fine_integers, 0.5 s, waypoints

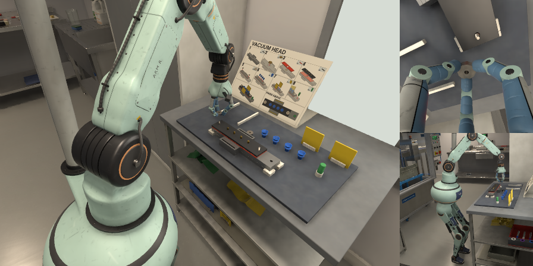R 466 190 81, 1 1 -100, -59 81 0, 20, tips 0 -18 146, 16 9 146, -15 9 146. Base. Camera -92 -391 597, 48 62 -62, 78 -62 -2
46558,18968,8110,-9772,29764,45,1993,0,-1753,14609,1603,904,14558,-1528,943,14598,0,0,0

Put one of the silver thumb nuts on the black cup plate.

43559,15538,9360,-19825,24237,22,508,0,41,13710,-399,-377,13264,546,-356,13216,-2,0,0
